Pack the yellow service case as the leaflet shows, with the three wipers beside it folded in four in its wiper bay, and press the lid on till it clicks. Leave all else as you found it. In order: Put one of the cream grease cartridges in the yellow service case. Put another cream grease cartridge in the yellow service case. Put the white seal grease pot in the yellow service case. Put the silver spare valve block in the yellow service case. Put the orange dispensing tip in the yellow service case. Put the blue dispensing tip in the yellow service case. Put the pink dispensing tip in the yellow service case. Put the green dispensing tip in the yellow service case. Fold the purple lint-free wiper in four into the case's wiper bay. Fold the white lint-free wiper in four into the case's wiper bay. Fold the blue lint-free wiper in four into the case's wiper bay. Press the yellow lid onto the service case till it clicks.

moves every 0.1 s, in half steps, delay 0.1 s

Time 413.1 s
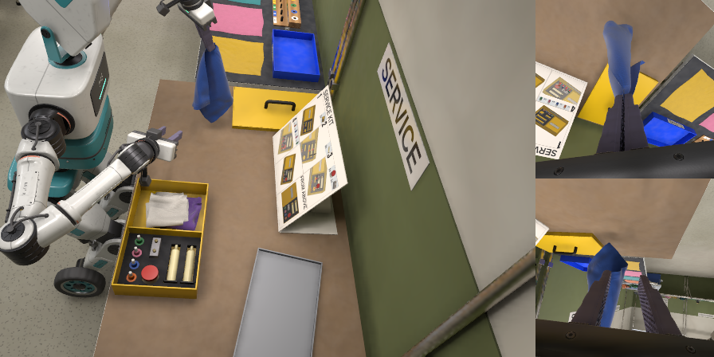C550 R459736483521547586403500523041e396716369 L482695537529593523438501578002e420654579

L510500501503528490500
L510500503503528488500
L510500503501526488500
L510500501501526490500
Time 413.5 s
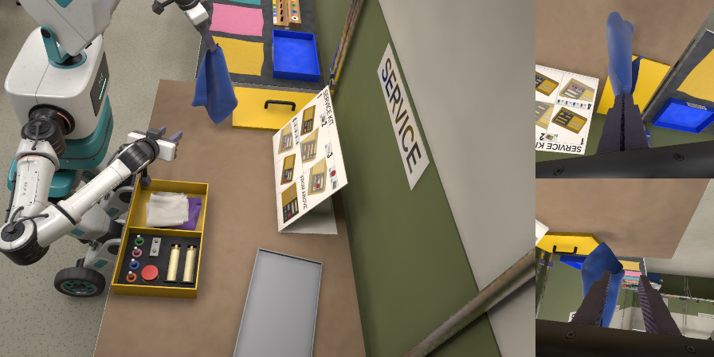C550 R459736483521547586403500523041e396716369 L484695537541590517457503590002e418655588

L510500501503526490500
L510500501503526490500e487506531
L510500501501526488500
L510500501501528488500
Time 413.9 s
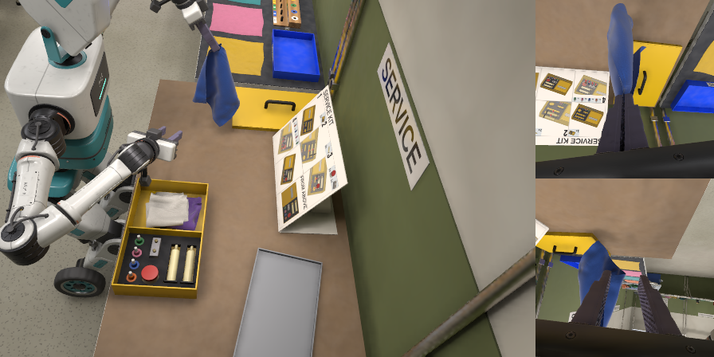C550 R459736483521547586403500523041e396716369 L486695537550586510473504596002e416657593

L510500501503528490500
L510500501503526490500
L508500499503526488500
L508500501501526488500
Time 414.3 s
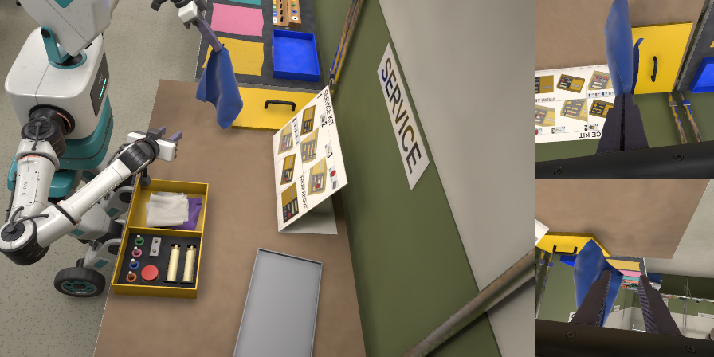C550 R459736483521547586403500523041e396716369 L489695537558582501494504600002e415660601

L508500501501526490500
L508500501503526490500
L508500499503524490500
L504500498501518492500
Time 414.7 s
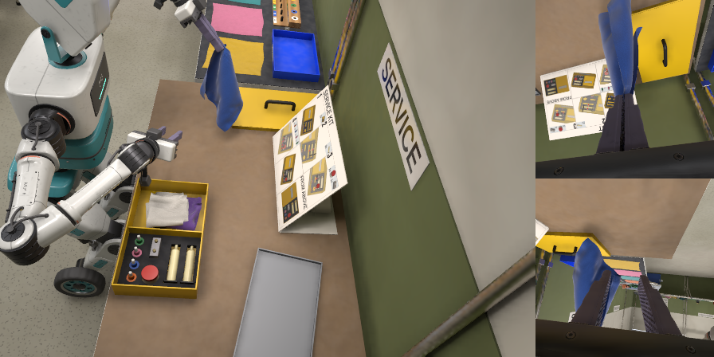C550 R459736483521547586403500523041e396716369 L490695537564576489516501599002e414666610

L502500500500512496500
hold
hold
hold
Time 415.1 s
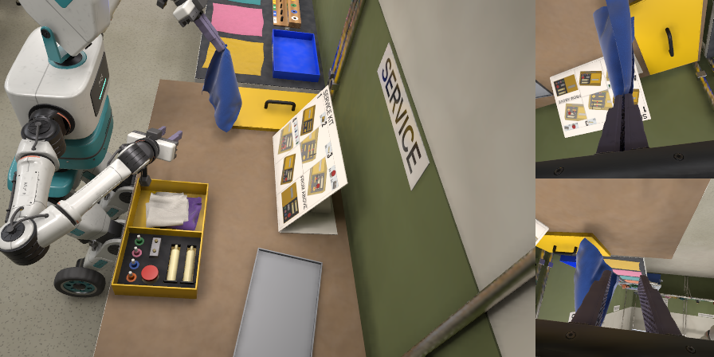C550 R459736483521547586403500523041e396716369 L491695537565574484524500597002e413667612

hold
hold
hold
hold
